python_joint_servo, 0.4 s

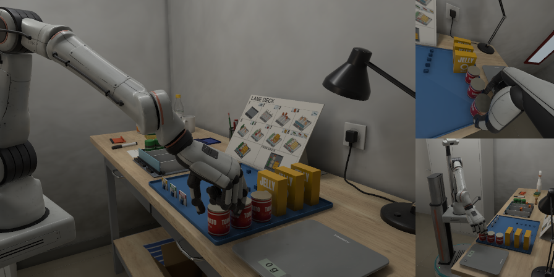R joints 68 12 109 30 35 -50, 382 -507 71, 16 13 -98, 61 -79 0, 43, tips 22 22 176, 22 111 178, 9 62 105, -14 57 94, -30 56 85. Torso joints 475. Base. Camera -159 -1023 423, 68 70 -23, 71 -70 -2
arm.servo_j([1.183, 0.210, 1.910, 0.526, 0.613, -0.870])
arm.gripper.move(0.043)
arm.move_thumb(0.022, 0.022, 0.176)
arm.move_index(0.022, 0.111, 0.178)
arm.move_middle(0.009, 0.062, 0.105)
arm.move_ring(-0.014, 0.057, 0.094)
arm.move_little(-0.030, 0.056, 0.085)
torso.move(0.475)
base.move(0.000, 0.000, 0.000)

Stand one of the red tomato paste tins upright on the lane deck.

arm.gripper.move(0.033)
arm.move_thumb(0.022, 0.030, 0.177)
arm.move_index(0.022, 0.104, 0.178)
